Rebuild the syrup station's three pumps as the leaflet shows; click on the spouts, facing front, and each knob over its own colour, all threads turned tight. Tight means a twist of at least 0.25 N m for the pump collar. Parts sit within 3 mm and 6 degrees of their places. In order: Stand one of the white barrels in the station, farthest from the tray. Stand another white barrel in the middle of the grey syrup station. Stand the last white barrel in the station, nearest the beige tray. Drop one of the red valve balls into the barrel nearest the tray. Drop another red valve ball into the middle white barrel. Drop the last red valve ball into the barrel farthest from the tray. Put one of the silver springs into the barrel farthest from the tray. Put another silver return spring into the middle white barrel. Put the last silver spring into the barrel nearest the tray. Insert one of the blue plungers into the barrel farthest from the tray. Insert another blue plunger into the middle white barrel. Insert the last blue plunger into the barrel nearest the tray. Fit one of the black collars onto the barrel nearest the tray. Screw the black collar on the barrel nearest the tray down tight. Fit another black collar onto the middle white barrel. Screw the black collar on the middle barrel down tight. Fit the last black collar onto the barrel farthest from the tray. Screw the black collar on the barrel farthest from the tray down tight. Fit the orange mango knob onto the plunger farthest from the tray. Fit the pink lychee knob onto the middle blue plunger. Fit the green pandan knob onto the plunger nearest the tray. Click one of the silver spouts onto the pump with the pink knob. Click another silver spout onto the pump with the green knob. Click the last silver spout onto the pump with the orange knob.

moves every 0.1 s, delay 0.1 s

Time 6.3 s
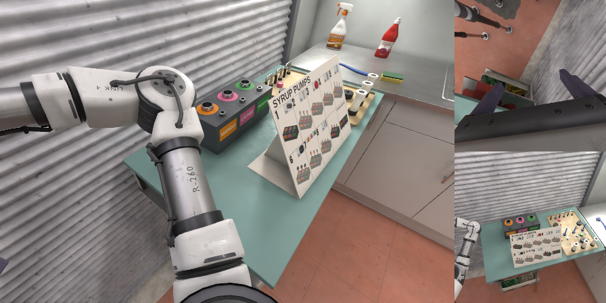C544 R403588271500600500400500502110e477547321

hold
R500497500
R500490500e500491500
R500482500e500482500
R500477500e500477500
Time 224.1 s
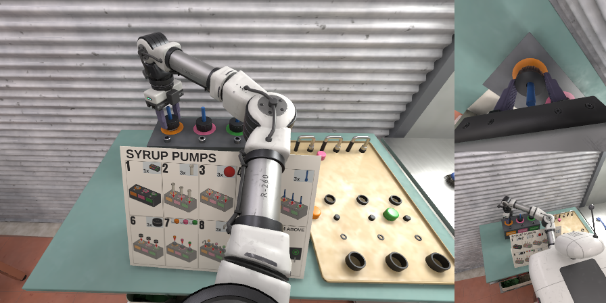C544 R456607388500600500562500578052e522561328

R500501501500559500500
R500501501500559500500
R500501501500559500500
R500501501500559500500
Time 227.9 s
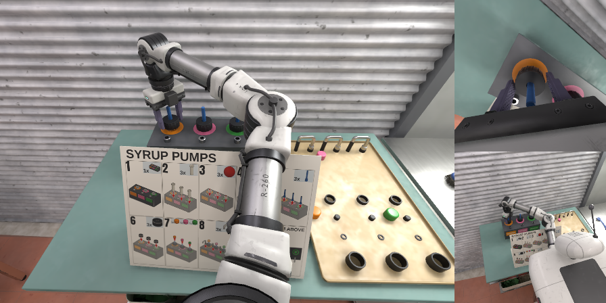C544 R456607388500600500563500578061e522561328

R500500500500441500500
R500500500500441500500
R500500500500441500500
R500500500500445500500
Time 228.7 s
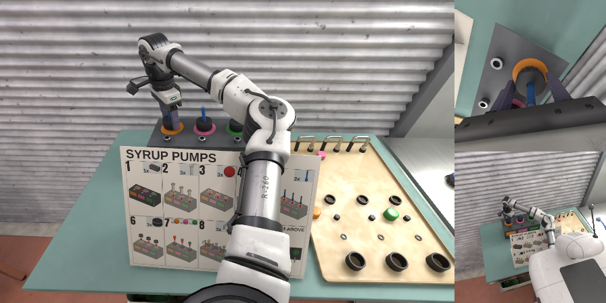C544 R456607388500600500437500578061e522563328

R500500500500500500460
R500500500500500500460
hold
R500500500500500500460
R500500500500500500490
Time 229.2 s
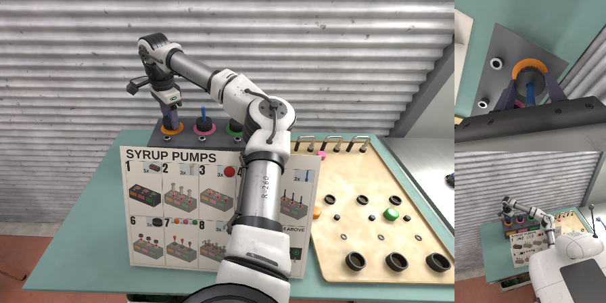C544 R456607388500600500437500578052e522563328

R500500500500504500490
R500500500500523500490
R500500500500544500500
R500500500500556500500
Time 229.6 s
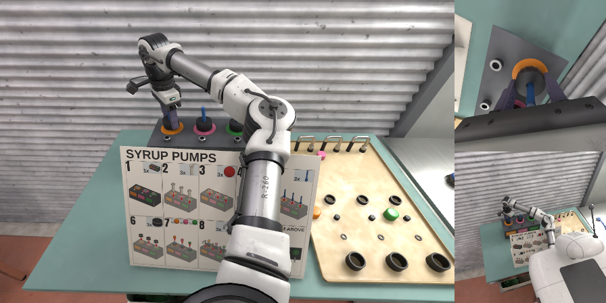C544 R455607388500600500447500585052e522563328

R500500500500559500500e500500500
R500500500500559500500
R500500500500559500500
R500500500500559500500
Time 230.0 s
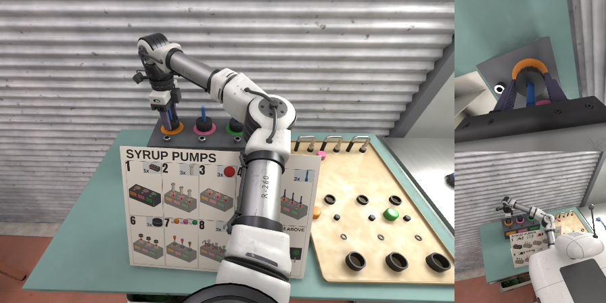C544 R456607388500600500525500597052e522562328

R500500500500559500500
R500500500500559500500
R500500500500559501500
R500500501500559501500
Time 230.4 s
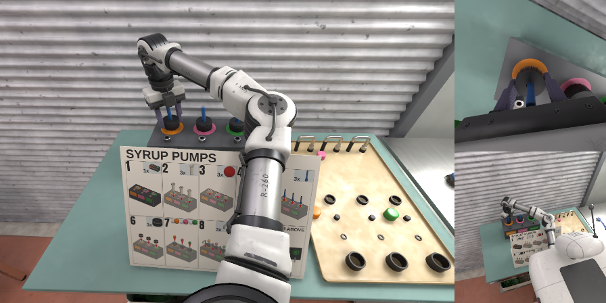C544 R456607388500600500589499546052e522560328

R500500501500559501500
R500500501500559501500
R500500500500559501500
R500500500500559501500
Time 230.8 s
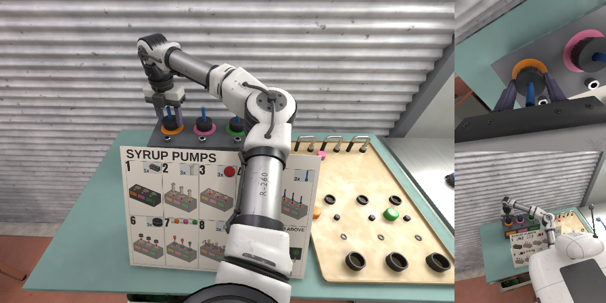C544 R455608388501600500594500466052e522558327

R500500500500559501500
R500500500501559501500
R500500500501559500500e501497499
R500500500500559500500
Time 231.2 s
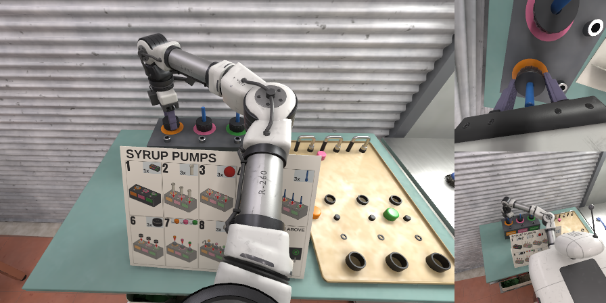C544 R455608388500600500537500407052e522556326

R500500500500555500500
R501500500501536500500
hold
hold
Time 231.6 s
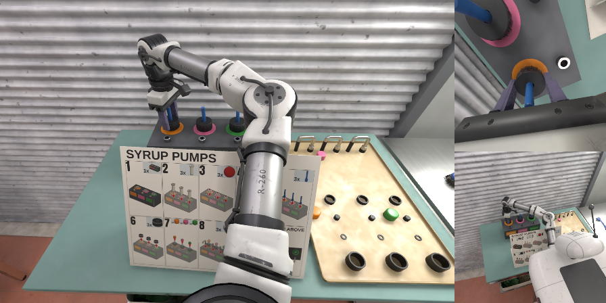C544 R455608388500600500468500405052e522554326

R500500500501500500500
hold
hold
R500500500501500500510
R500500500501500500509
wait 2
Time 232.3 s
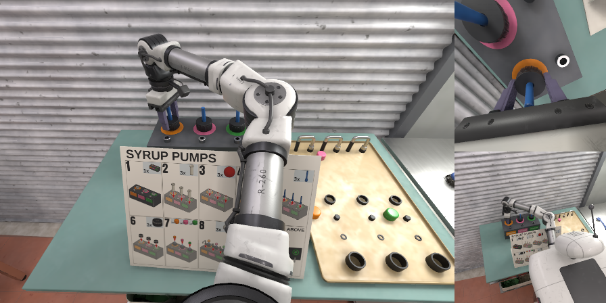C544 R455608388500600500465500406052e522554326

hold
hold
R501500500500496500500
R501500500500479500500
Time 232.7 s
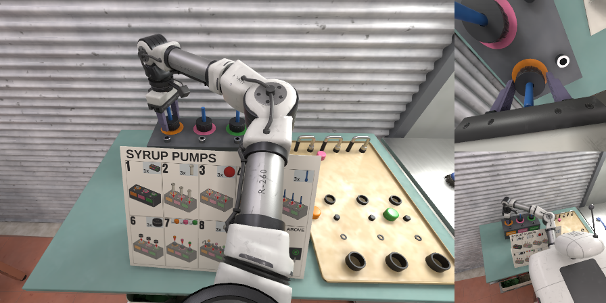C544 R455608388500600500465500406061e522554326

R500500500500460500500
R500500500500449500500
R500500500500447500500
R500500500500447499500
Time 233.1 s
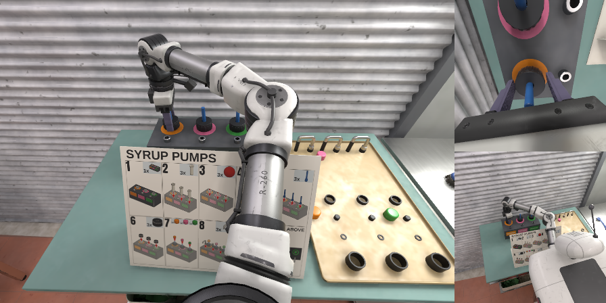C544 R456608388500600500521500402061e522556326

R500500500500447499500
R499500500500447500500
R500500500500447500500
R501500500500447500500
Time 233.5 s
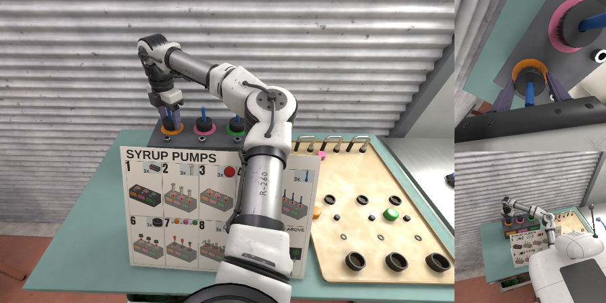C544 R455608388500600500582500443061e522558327

R500500500500447500500
R500500500500447500500
R500500500500447500500
R500500500500447500500
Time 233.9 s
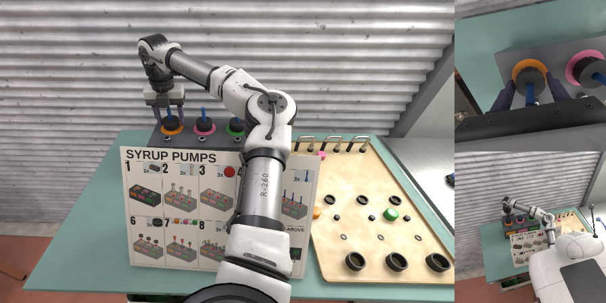C544 R456608388500600500599500514061e522560327

R500501500500447500500
R500501500500447500500
R500500500500447500500
R500499500500447500500
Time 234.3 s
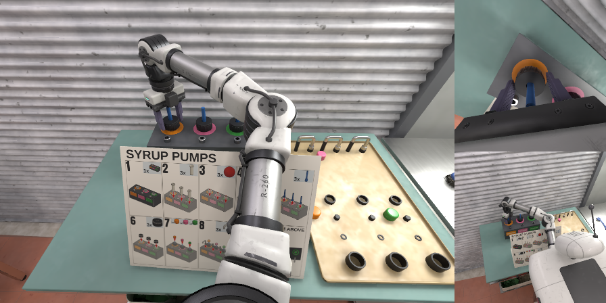C544 R456608388500600500563500578061e522561328

R500500500500447500500
R500500500500447500500
R500500500500451500500
R500500500500468500500
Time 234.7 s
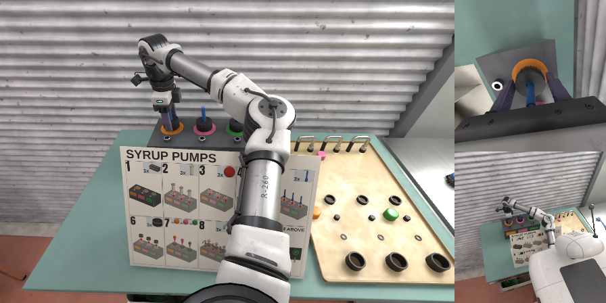C544 R456608388500600500493500600061e522563328

R500500500500487500500
hold
R500500500500500500460
R500500500500500500460
R500500500500500500460
hold
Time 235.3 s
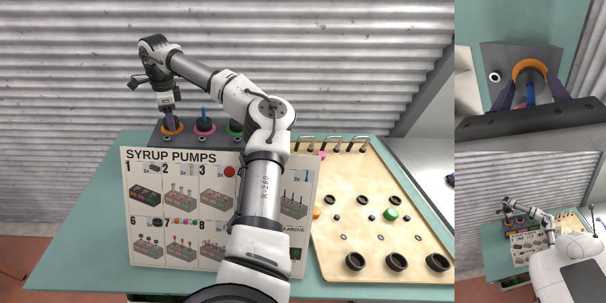C544 R456608388500600500473500596061e522563328

hold
R500500500500500500490
R500500500500504500490
R500500500500524500490
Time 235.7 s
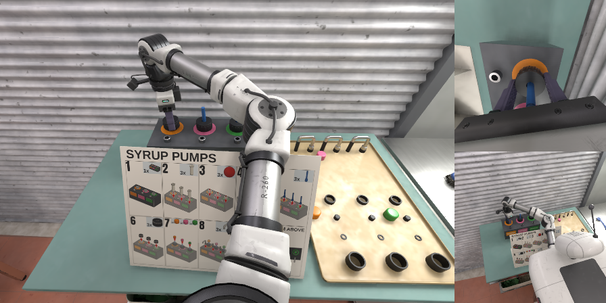C544 R456608388500600500474500596052e522563328

R500500500500545500500
R500500500500556500500
R500500500500558500500
R500500500500559500500e500499500
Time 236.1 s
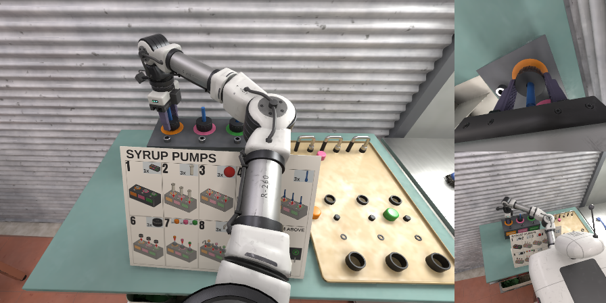C544 R456608388500600500534500594052e522562328

R500500500500559500500
R500500500500559500500
R500500501500559500500
R500500501500559500500
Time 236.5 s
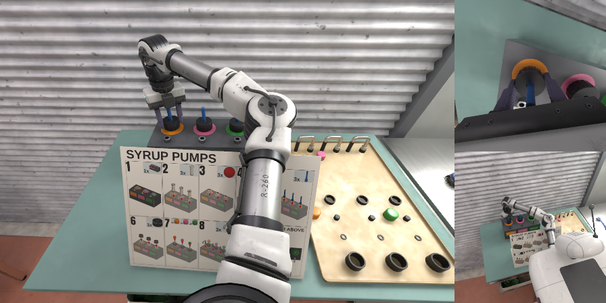C544 R455608388500600500593500538052e522561328

R500500501500559500500
R500500501500559500500
R500500501500559500500
R500500501500559500500
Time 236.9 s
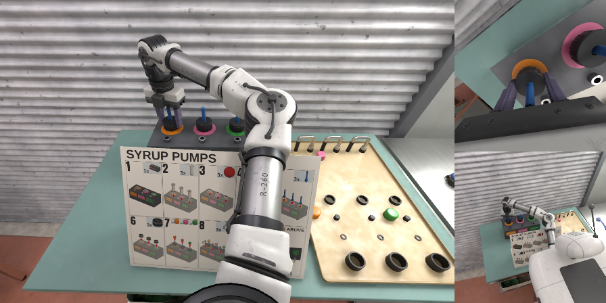C544 R455608388500600500590500457052e522559327

R500500500500559500500
R500500500500559500500
R500500500500559500500
R500500500500559500500e500498499
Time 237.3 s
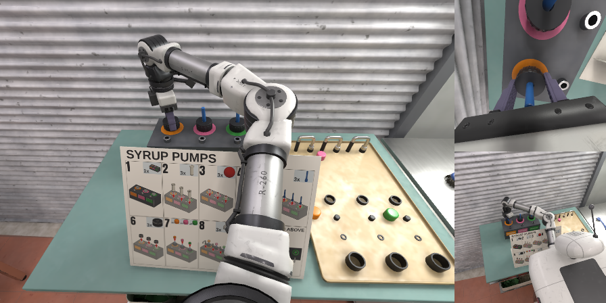C544 R455608388500600500528500404052e522556327

R500500500500556500500
R500500500500536500500
hold
R500500500500502500500
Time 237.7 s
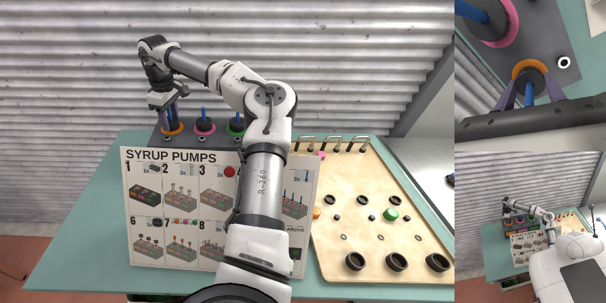C544 R455608388500600500467500406052e522555326

hold
R500500500500500500510
R500500500500500500509
hold
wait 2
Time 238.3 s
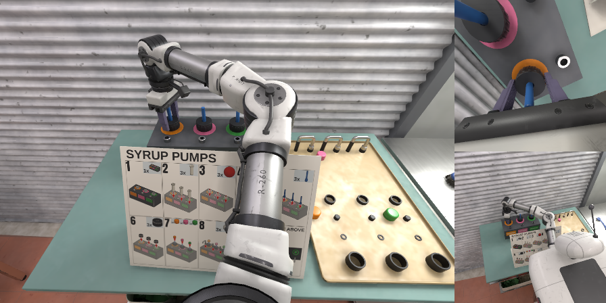C544 R455608388500600500466500406060e522555326

hold
R500500500500496500500
R500500500500477500500
R500500500500456500500
R501500500500444500500
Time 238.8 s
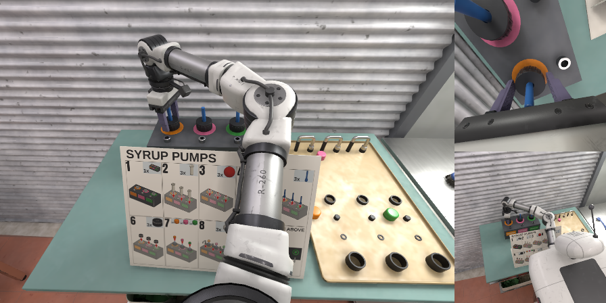C544 R455608388500600500478500403061e522555326

R501501500500441500500
R500500500500441500500
R500500500500441500500
R500500500501441500500
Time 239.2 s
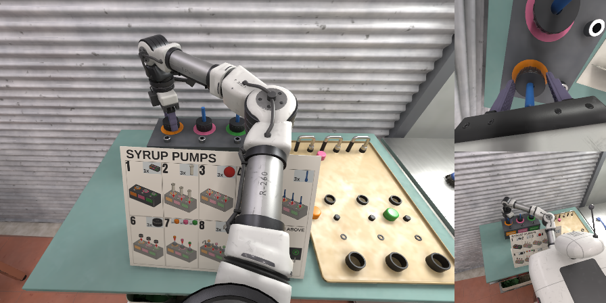C544 R455608388500600500555500417061e522558327

R500500500501441500500
R500500500500441500500
R500500500500442500500
R500500500500442500500
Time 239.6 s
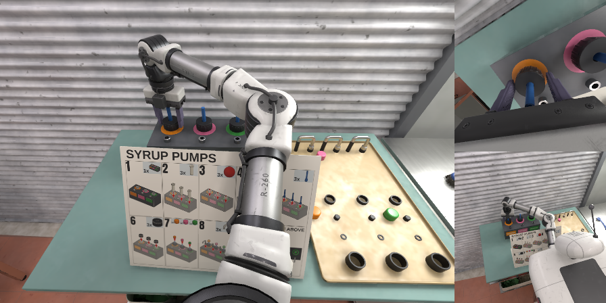C544 R456608388500600500599500485061e523560327

R500500500500441500500
R500500500500441500500
R500500500500441500500
R500500500501441500500
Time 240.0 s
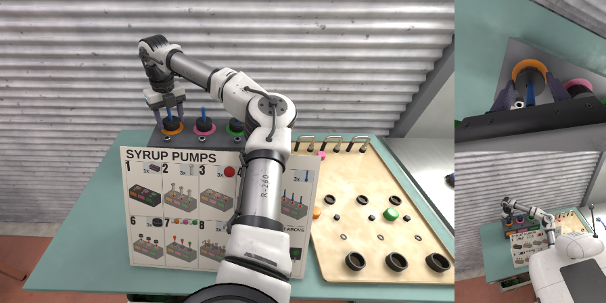C544 R455608388500600500578500563061e523562328

R500500500501441500500
R500500500500441500500
R500500500500441499500
R500500500500441499500
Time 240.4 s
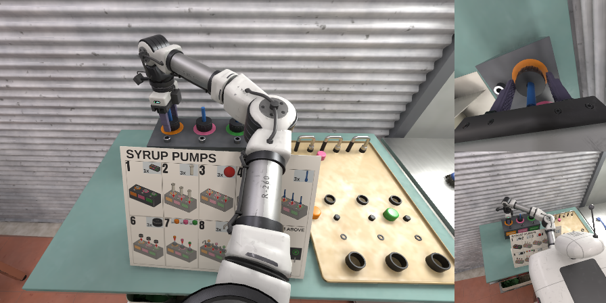C544 R455608388500600500505500600061e523563328

R500500500500445500500
R500500500500465500500
R500501500500486500500
hold
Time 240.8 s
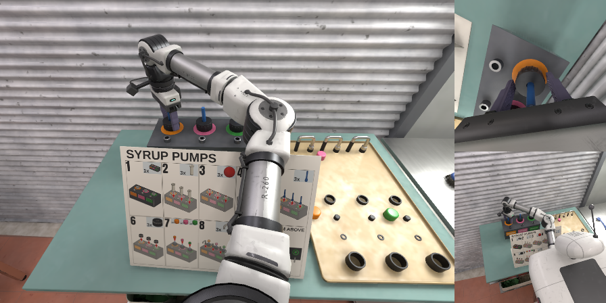C544 R455608388500600500439500579061e523564328

R501501501500500500460
R501500501500501500460
R501500500500501500460
R500500500500501500460
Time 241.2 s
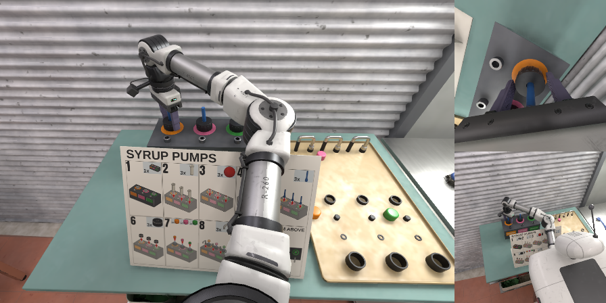C544 R456608388500600501436500577058e523564328

R500501500500500500490
R500501500500500500490
R500501500500504500490
R500501500500523500500
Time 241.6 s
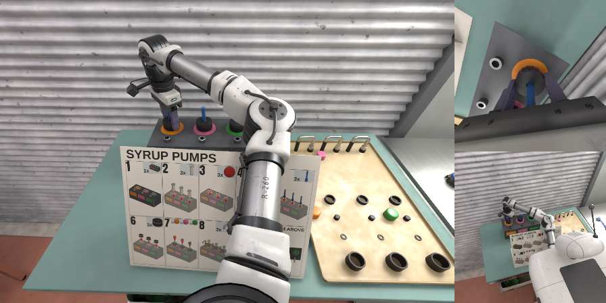C544 R455608388500600501436500577052e522564328

R500501500500543500500
R500501500500554500500
R500501500500556501500
R500501500500557501500e501500500
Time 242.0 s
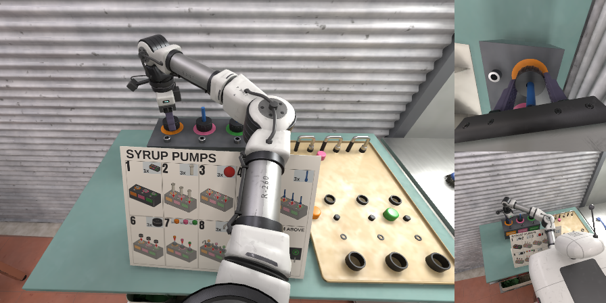C544 R456608388500600501480500598052e522563328

R500501500500557501500
R500501500500556501500
R500501500500556501500
R500501501500556501500
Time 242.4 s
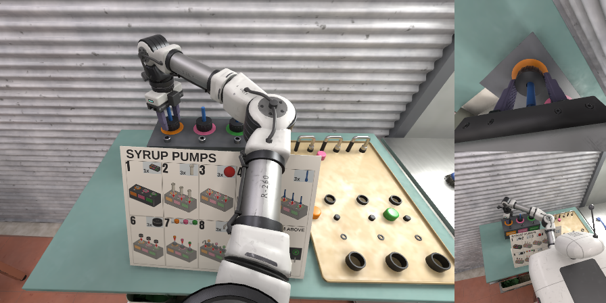C544 R456608388501600500557499582052e523562328

R500501501500556501500
R500501501500556501500
R500501501500556501500
R500501501500556501500
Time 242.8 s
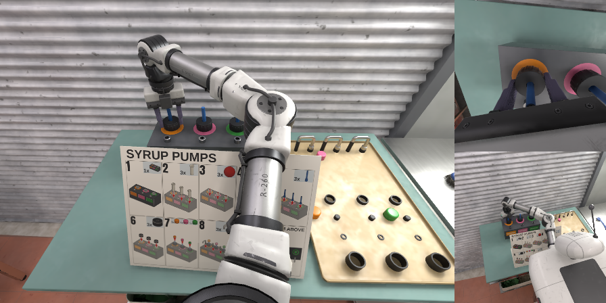C544 R456608388501600500598499518052e522560328

R500501501500557501500
R500501501501557501500e502498499
R500501501501556501500
R500501501501556501500
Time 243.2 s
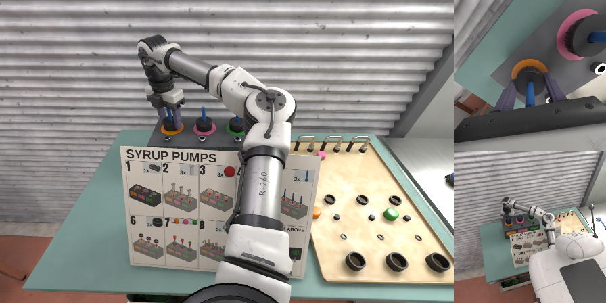C544 R455608388501600500581499442052e522558327

R501501501501552501500
R501501501501534500500
R501501500501515500500
hold
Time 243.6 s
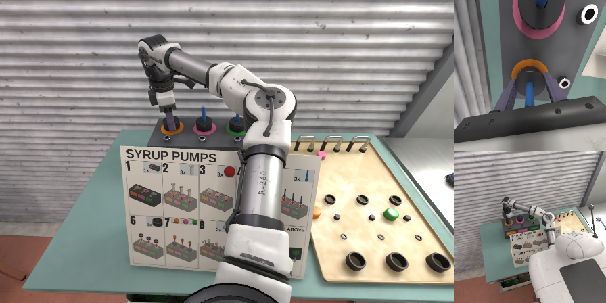C544 R455608388500600500529499404052e522557327

hold
R501501500500502500500
R500501500500502500512
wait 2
R501500500500501500500
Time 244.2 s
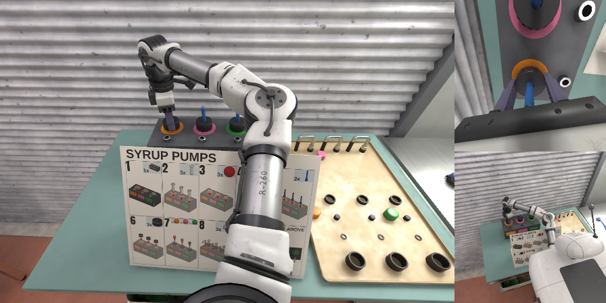C544 R455608388500600500526500403056e522557327

hold
R500499500
hold
hold
hold
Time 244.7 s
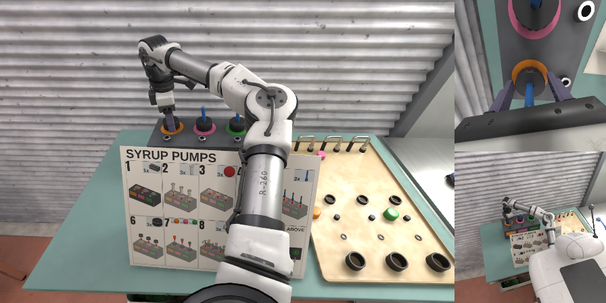C544 R456608388500600500526500403064e522556327

R500482500
R501465499
R505458498
R513464495
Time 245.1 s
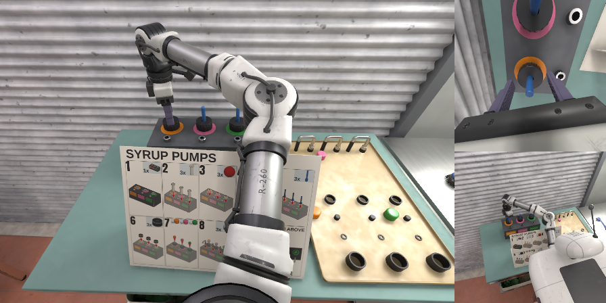C544 R456599388500600500526500403064e521553326

R526474492500501501500
R538482489500502502484
R549491486499502502500
R554496483
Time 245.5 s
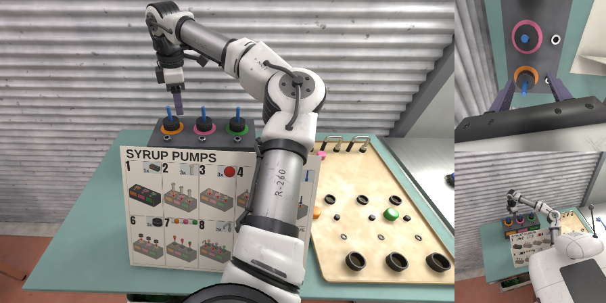C544 R468589384498600501524501403064e529547322

R556502482499501502500e551504477
R556506482499502502500
R556510483499502502500
R555513482499502502500
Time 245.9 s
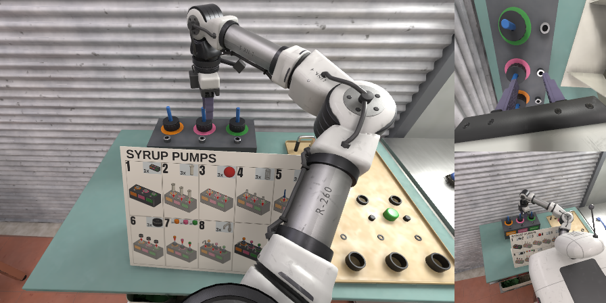C544 R491591377495600500522501402048e550548312

R554516482499502502500
R554517481499502501500
R552519480499502501500
R551521479499502502500
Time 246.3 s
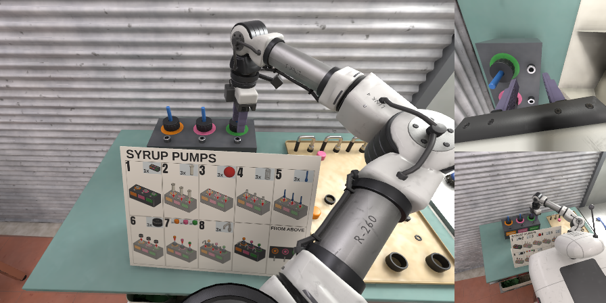C544 R513597369493600499519500402048e567552299

R551522478e531519464
R550522477499501502500
R548522475499502502500
R547522472
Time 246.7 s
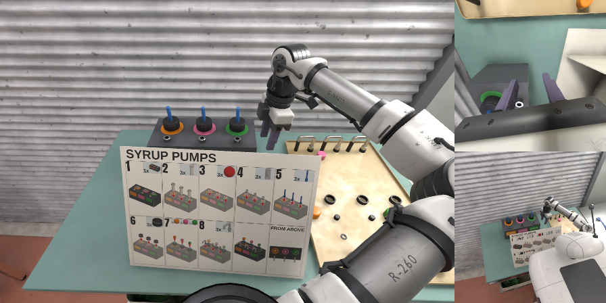C544 R533606360490599499517500401048e580559284

R545522469500502501500
R543523466500502502500
R540524463499502502500
R536525460
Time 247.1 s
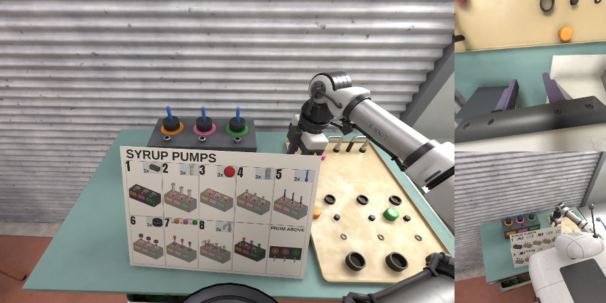C544 R552615347487599499514501401048e589566266

R529529459499501501500
R524532459
R518532464500501501500e503522461
R512526472500501501500
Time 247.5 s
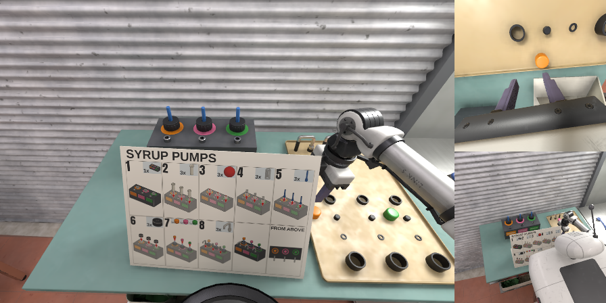C544 R563627331486599499513500401048e593573246

R505516484
hold
R500501500
hold
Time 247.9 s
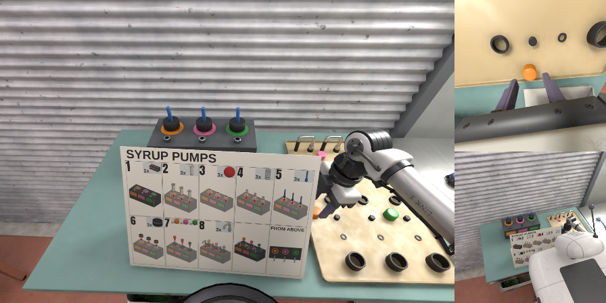C544 R565633325485599499512501401048e594578237

R500500500
hold
R500504500
R500512500
R499518500
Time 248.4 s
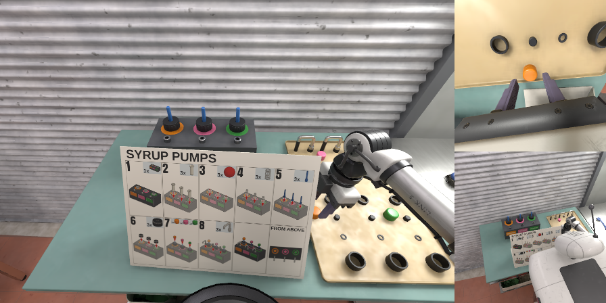C544 R565634325485599499512500401048e594578237

R499518500
R500513500500500500460
R500507500500500500460
R500503500500500500460
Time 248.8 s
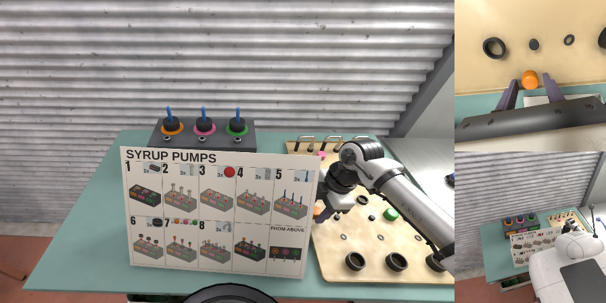C544 R565640325485599499512500401048e594581237

hold
hold
R500499500500500500462
hold
